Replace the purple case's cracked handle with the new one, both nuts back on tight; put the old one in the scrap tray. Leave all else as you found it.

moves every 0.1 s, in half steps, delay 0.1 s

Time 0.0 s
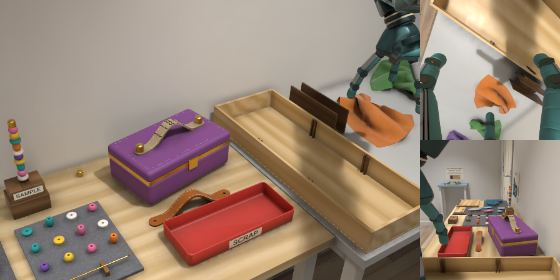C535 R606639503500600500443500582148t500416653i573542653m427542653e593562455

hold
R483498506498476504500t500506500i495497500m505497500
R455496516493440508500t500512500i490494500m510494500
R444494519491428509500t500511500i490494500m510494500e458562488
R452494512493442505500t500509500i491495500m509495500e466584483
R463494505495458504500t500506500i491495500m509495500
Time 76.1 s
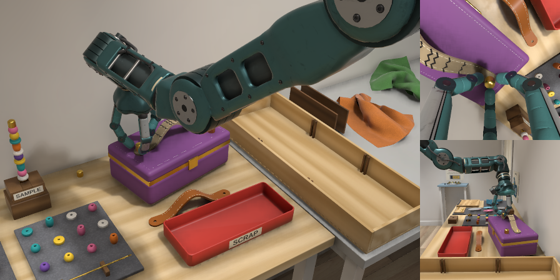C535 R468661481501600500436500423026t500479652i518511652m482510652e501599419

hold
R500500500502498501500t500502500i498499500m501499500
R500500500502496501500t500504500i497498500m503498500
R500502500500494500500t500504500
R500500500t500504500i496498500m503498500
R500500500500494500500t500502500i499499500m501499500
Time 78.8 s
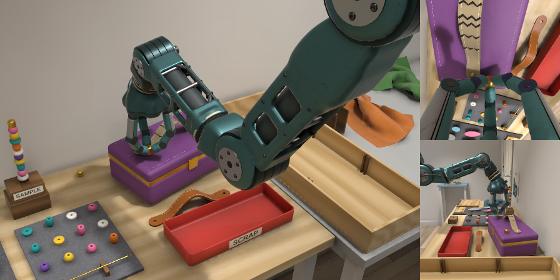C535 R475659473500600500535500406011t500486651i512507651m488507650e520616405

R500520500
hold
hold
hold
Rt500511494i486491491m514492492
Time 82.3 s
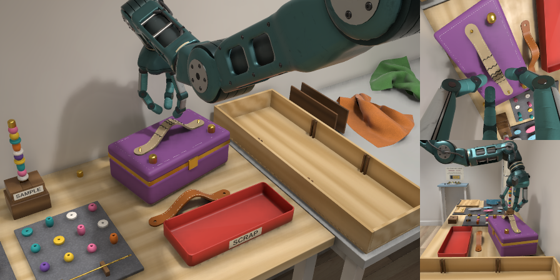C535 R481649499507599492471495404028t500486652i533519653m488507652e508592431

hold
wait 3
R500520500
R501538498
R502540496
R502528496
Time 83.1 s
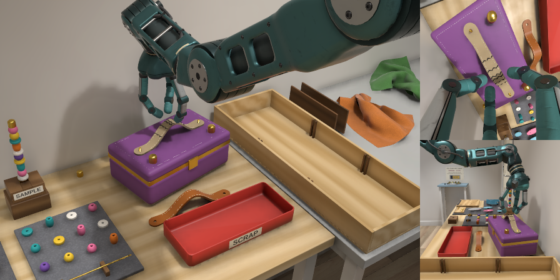C535 R482653499507599492471495404029t500486652i535520653m488507652e508592431

R501514498
hold
R500500500
hold
Ri496498500
Ri497498500
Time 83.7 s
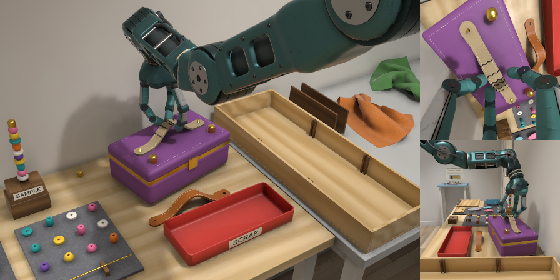C535 R482657498507599492471495404029t500486652i535520653m488507652e508593430

hold
Ri497498500
hold
Ri497498500
Ri497498500
Ri497498500
Ri497498500
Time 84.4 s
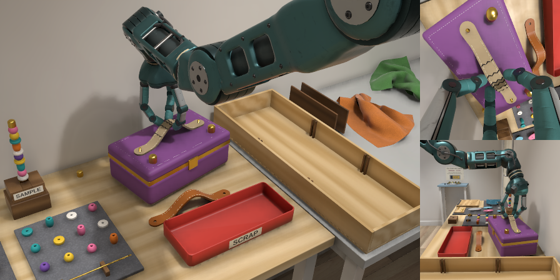C535 R482657498507599492471495404024t500486652i528516653m488507652e508593430

hold
Ri497498500
Ri497498501m500500501
hold
R500498500i497498500
R500492500i496498499
R500484500t500501500m501499499
R500476500t500502500m500500499
R500470500i496498499
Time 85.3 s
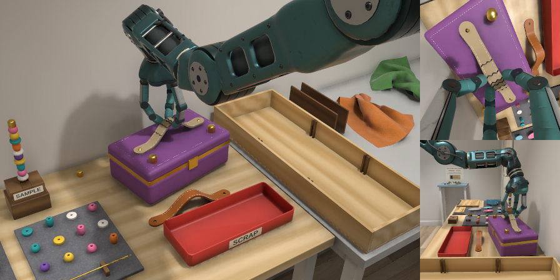C535 R482655498507599492471495405023t500486653i527516654m488507653e508593430

R500468500
R500470500
R500482500
hold
hold
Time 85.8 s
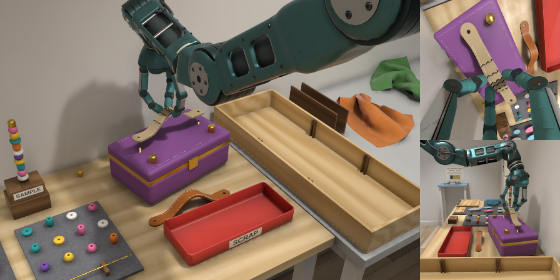C535 R482648498507599493471495404023t500486653i527516654m487507652e508593430

R516500475500502500500
R536498447500506500500
R552502422501508498500
R561502410501510498500
R564510405499512497500
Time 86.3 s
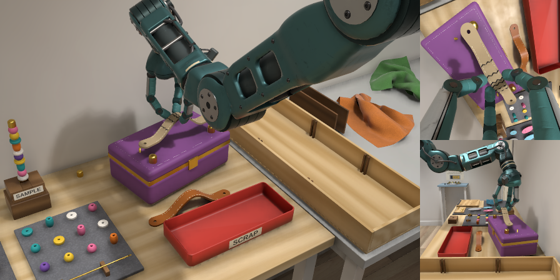C535 R489648487507600493467496406023t500486653i527516654m487507652e515607418

R565520408499512497500
R561534410499510497500
R560544412499510497500
R559548414499510497500
R557546417499510497500
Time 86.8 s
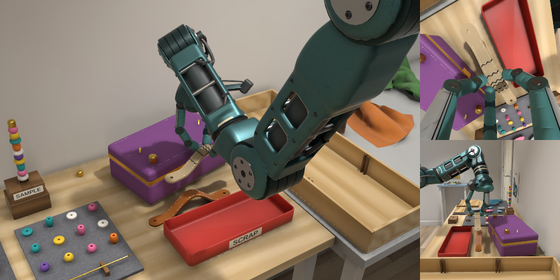C535 R505655464508599493458497409023t500486653i527516654m487507652e529621397

R548540430498510499500
R536532447500508500500
R521518470
hold
R500500500498500499500
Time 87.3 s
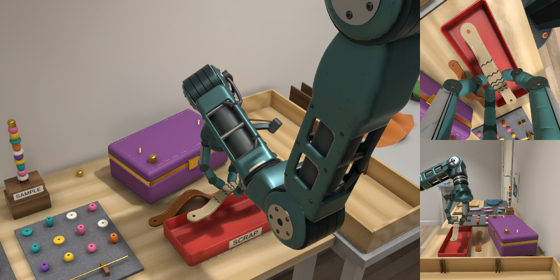C535 R515663450508599493452498412023t500486653i527516654m487507652e536625385

hold
R500504500t500499499i494497498
R500520500m501499500
R502540501501502498500t500499499
R502556501i494497498m502499500
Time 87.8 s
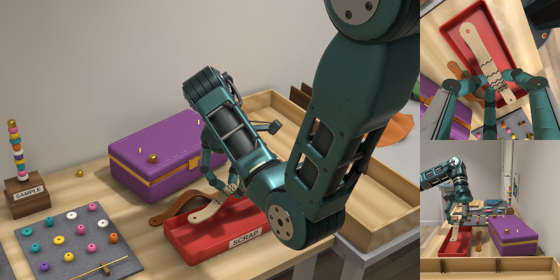C535 R515666450508599492452497412023t500485652i526515654m487507653e537625385

R502562501t500501500m503499500
R500554500
R500538500
R500518500
hold
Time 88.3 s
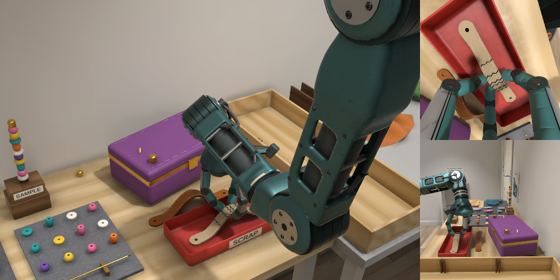C535 R515678450509599492451498413023t500485652i526515654m488507653e537625384

hold
R500500500t500501500i504502500m499501499
Rt500502500i503502500m497501500
hold
Rt500501500i503502499m499500499
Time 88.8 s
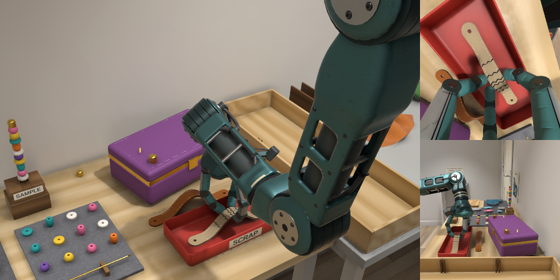C535 R515679450509599493451498413025t500487652i529517654m486508653e538625383

Ri504502500m501499499
Rt500499500i504502500
Ri504502500
hold
hold
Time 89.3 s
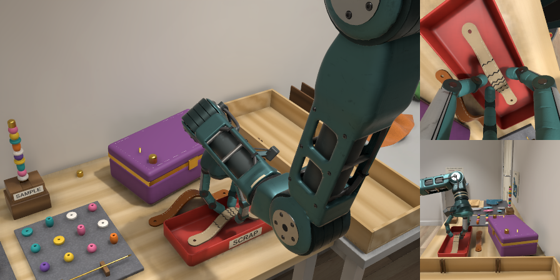C535 R515679450509599493451498413028t500486652i534519654m487507652e538625383

hold
Ri501500499
R499500502
R498498504
R498492504
R499474502
R495456504501500503500
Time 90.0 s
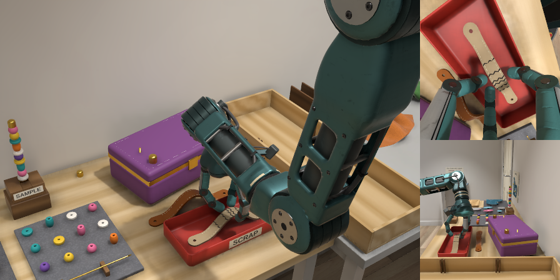C535 R515677451509599493451498413030t500486652i535520653m487507652e537625384

R472454521506500506500
R445462538509498509500
R425482552512498511500
R422498555514498512500
R433506547512498511500
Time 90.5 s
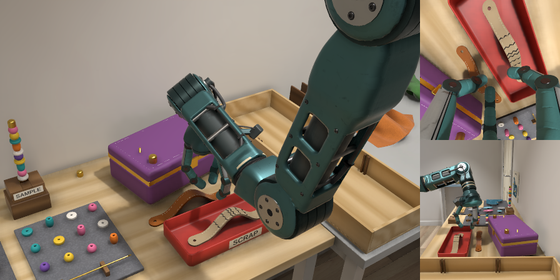C535 R501670461501600501452501412030t500486652i535520653m487507652e531623392

R451504535510498510500
R474502518
R490500506
hold
hold
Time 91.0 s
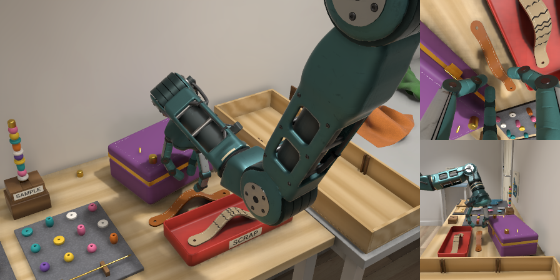C535 R494670465497600506453503412030t500486652i535520653m487507652e528622395

R500524500
R500548500
R502550496
R502536496
R502518496
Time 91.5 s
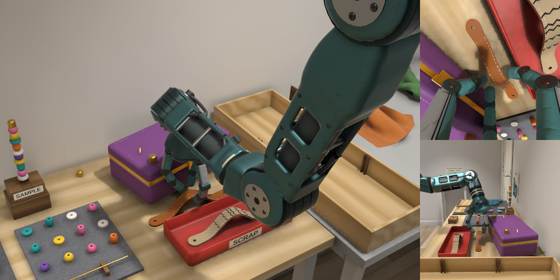C535 R494678465497600505453503412030t500486652i535520653m487507652e528622394

hold
R500500500
hold
Ri496498500
Ri497499501
hold
Ri497498501
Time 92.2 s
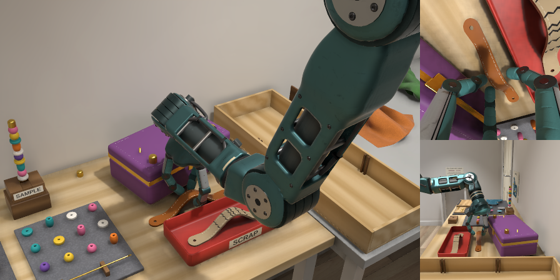C535 R494680465496600506453503412028t500486652i533519653m487507652e528622394

Ri496498500
Ri496498500
Ri496497499
Ri496497499
Ri496498499
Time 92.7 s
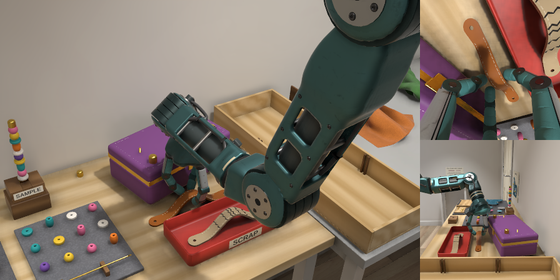C535 R494680465496600506453503412025t500486652i529517653m487507652e528622394

Ri496498500
Rm501500501
Rm502499500
Rt500501500i495497499
R500498500i496498499
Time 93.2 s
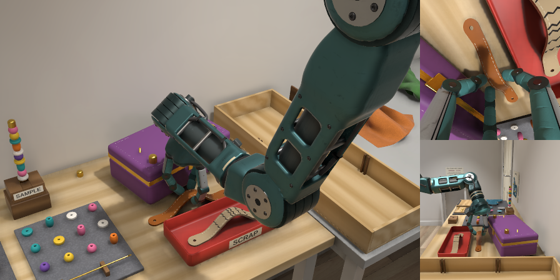C535 R494680465496600506453503412023t500486653i527516654m488507653e528622394

R500482500
R500460500i496498499
R500436500m502499499
R500420500
R499406502t500500499
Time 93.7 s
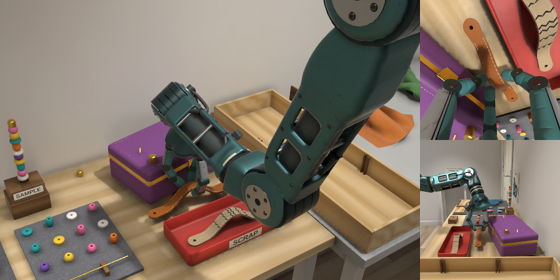C535 R495672465496600506453503412023t500486653i527515654m488507653e528622394

R498402504500498500500
R497406514500496500500
R493420530498494499500
R485454560498488499500
R480488585498484499500
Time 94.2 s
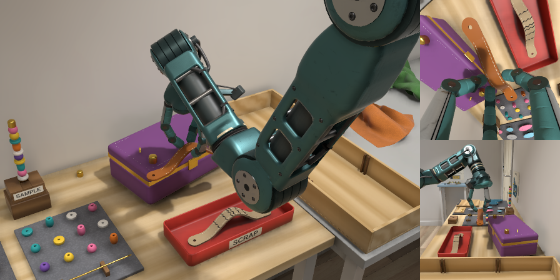C535 R493647469496600506456503410023t500485652i527515654m488507653e522617404

R479506591500482500500
R480510585500482500500
R484508566502486501500
R489506549502490501500
R494504524
